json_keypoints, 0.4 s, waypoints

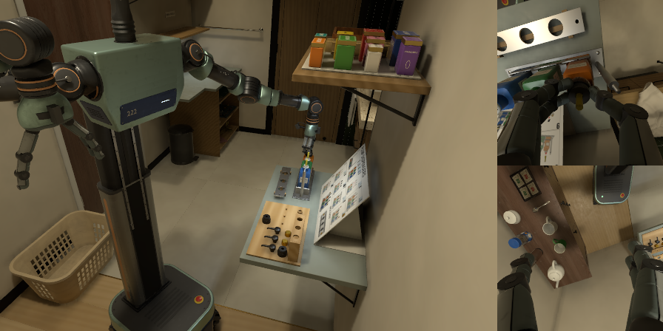R 327 -400 550, 0 0 -100, 0 100 0, 126, tips 0 -75 146, 12 74 147, -12 74 147. L 404 694 151, 1 0 -100, -8 100 0, 20, tips 0 19 144, 12 -17 145, -12 -20 145. Base. Camera 940 -649 882, -48 72 -51, 82 57 3
{"right": {"points": [326.9, -400.8, 670.0, 327.1, -473.4, 549.6, 327.1, -327.3, 550.3], "thumb": [0.0, -74.9, 145.6], "index": [11.5, 73.6, 146.7], "middle": [-11.5, 73.6, 146.7]}, "left": {"points": [402.1, 694.3, 271.0, 402.1, 714.4, 151.0, 405.2, 674.3, 151.0], "thumb": [0.0, 18.8, 144.5], "index": [11.5, -17.4, 145.3], "middle": [-11.5, -19.7, 145.3]}, "base": [0.0, 0.0, 0.000]}

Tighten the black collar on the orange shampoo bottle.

{"right": {"points": [328.2, -397.4, 670.2, 328.2, -470.2, 550.0, 328.2, -324.1, 550.3]}, "left": {"points": [403.0, 692.4, 250.0, 401.8, 705.3, 130.0, 404.4, 679.8, 130.0], "thumb": [0.0, -8.2, 130.3], "index": [11.5, 2.2, 137.7], "middle": [-11.5, 1.2, 137.0]}, "base": [0.1, 0.0, 0.000]}
